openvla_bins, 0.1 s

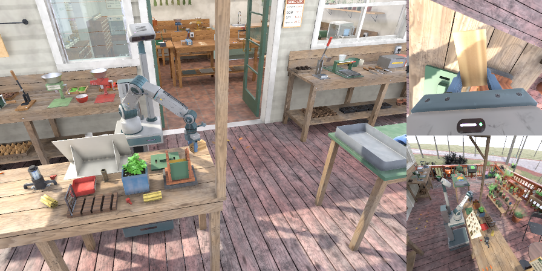R -65 81 1614, 6 86 51, 59 38 -71, 50. Base. Camera 1034, -3 -86 -51

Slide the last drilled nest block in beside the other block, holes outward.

122 125 132 128 147 138 91 128 128 128
